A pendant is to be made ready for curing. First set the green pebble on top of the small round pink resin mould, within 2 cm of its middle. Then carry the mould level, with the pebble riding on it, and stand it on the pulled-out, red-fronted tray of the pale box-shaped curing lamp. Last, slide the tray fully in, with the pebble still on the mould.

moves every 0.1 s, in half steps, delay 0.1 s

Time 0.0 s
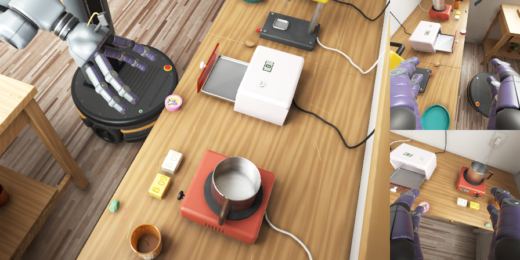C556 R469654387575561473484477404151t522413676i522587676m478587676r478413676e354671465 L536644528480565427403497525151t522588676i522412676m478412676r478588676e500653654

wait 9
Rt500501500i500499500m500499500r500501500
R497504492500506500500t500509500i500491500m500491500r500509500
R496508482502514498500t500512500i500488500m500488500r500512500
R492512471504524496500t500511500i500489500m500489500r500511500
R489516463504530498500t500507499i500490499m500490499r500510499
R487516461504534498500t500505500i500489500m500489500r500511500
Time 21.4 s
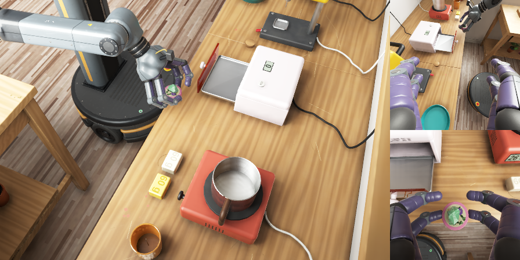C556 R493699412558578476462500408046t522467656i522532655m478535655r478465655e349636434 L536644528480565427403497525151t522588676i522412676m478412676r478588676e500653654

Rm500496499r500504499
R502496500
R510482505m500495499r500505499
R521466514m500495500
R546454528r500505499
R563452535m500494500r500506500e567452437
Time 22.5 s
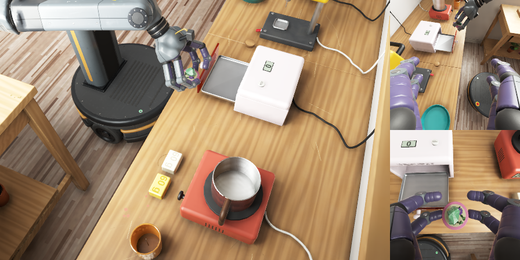C556 R507688420558578476461500408047t522466656i522533655m478535656r478465656e364624420 L536644528480565427403497525151t522588676i522412676m478412676r478588676e501653654

R521498514500498500500m500493498r500507498
R519498512m500492498r500508498
R514496503500500500500e540420477
R516496505e552394480
R523500514e573384486
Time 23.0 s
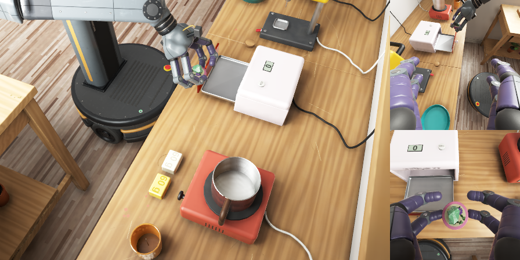C556 R512687422558578476462500408047t522466656i522533655m478534657r478466657e374608414 L536644528480566427403497524151t522588676i522412676m478412676r478588676e500653654

R534502521m500492497e589400493
R544504528r500508497
R544506530m500491497r500509497
R548510528
R563518537m500491497
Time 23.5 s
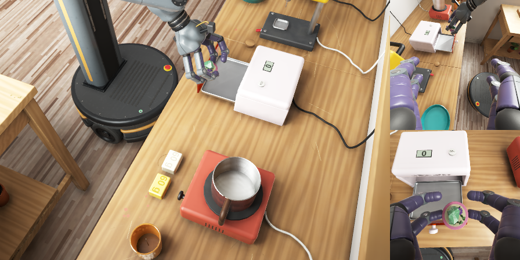C556 R522689428558578476462500408047t522466656i522533655m478534656r478466656e397583412 L536644528480566427403497524151t522588676i522412676m478412676r478588676e501653654

R573526542
R561526537r500509497e599484522
R540518523m500491496e563490517
R515506509
Rm500490496
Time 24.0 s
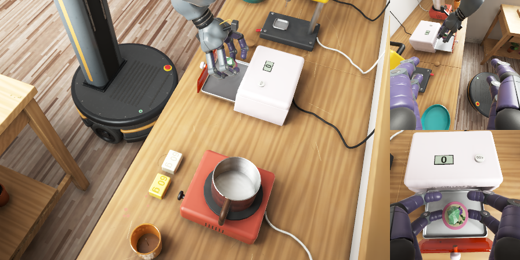C556 R538695437557578476462500408047t522466656i522533655m478534656r478466656e424577417 L537644528480565427403497524151t522588676i522412676m478412676r478588676e501653654

Rr500510496
hold
hold
R500516500e517494507
R500532500e533492513
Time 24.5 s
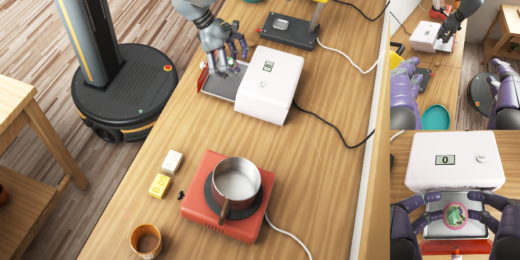C556 R538695437558578476462500408047t522466656i522533655m478534656r478466656e425578417 L536644528480565427403497525151t522588676i522412676m478412676r478588676e501653654

R500542500e531504509
R500544502r500510496e526516504
R500536500m500490497
R498522500t500498504i500504505m500493502r500508502
R494506501t500499503m500493503
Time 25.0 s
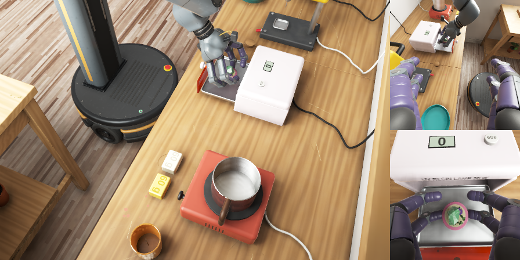C556 R538705437558578476462500408047t522466656i522533655m478534656r478466656e432579419 L536644528480565427403497525151t522588676i522412676m478412676r478588676e500653654

R492494503t500498504i500504506m500494505r500506505
R492490503t500497506i500503506m500496507r500504507
R494490501t500496505m500496505r500503506
R496492502t500495507i500503506m500500508r500500508
R496492502t500496505m500501506r500498506
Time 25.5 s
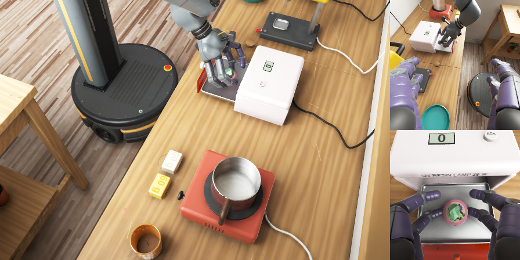C556 R536705438558578476462500408058t522462664i522539665m478536666r478465666e431579418 L536644528480565427403497525151t522588676i522412676m478412676r478588676e500653654

R496476502m500501505r500498505
R492456503m500502502r500497502
R475432510m500503498r500496498
R456420516m500504497
R432438526502500504500m500503497r500497497
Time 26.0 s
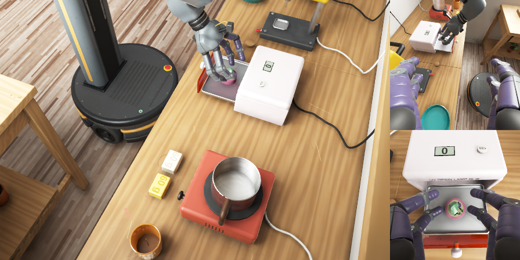C556 R533695439558578476462500408064t522458669i522541669m478538672r478461672e424574417 L537644528480565427403497525151t522588676i522412676m478412676r478588676e500653654

R411470537503500508500
R402496540503500508500
R407516538503502508500
R427552528
R455580516500500504500
